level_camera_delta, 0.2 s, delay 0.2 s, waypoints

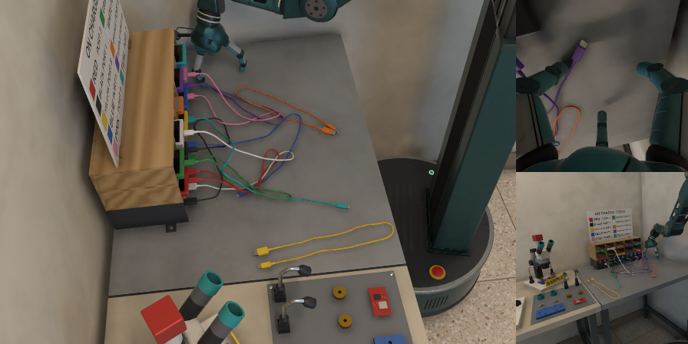R -171 1032 1192, 10 99 11, 64 -14 76, 114, tips 0 -65 152, 57 33 153, -56 32 152. Base. Camera 1058, -5 78 62, 100 6 0

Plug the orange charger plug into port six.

R524504510500499502499t500500500i500500499m500500500 B500500500
